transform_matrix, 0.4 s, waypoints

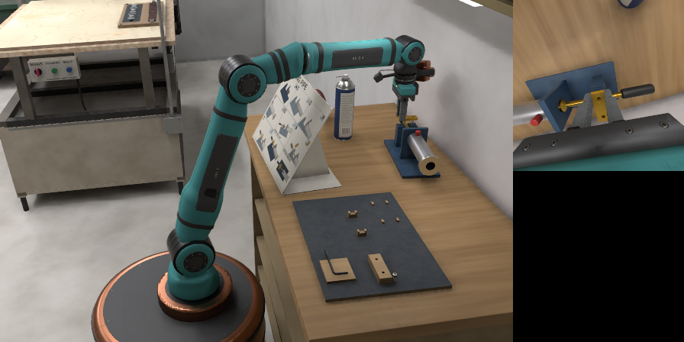R 808 138 126, 1 0 -100, 13 99 0, 23. Base. Camera 94 -1432 863, 12 86 -49, 99 -15 -3
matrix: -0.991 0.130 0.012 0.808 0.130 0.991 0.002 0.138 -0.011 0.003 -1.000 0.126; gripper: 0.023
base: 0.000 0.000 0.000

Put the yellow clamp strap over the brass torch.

matrix: -0.992 0.129 0.013 0.807 0.129 0.992 0.003 0.137 -0.013 0.005 -1.000 0.122; gripper: 0.000
